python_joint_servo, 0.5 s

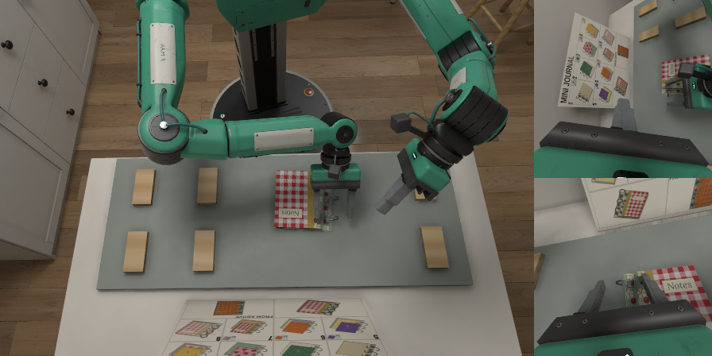R joints 82 16 -101 99 -144 89 106, 653 -26 55, 68 -20 -71, -28 -96 1, 68. L joints 70 17 -41 82 -107 83 -74, 727 14 287, 28 -64 -71, -73 34 -59, 0. Torso joints 605. Base. Camera 883 -230 953, -38 8 -92, 29 96 -4
right.servo_j([1.426, 0.281, -1.766, 1.728, -2.520, 1.562, 1.848])
right.gripper.move(0.068)
left.servo_j([1.226, 0.298, -0.719, 1.429, -1.864, 1.456, -1.293])
left.gripper.move(0.000)
torso.move(0.605)
base.move(0.000, 0.000, 0.000)

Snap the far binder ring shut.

right.servo_j([1.415, 0.290, -1.776, 1.722, -2.525, 1.565, 1.871])
right.gripper.move(0.082)
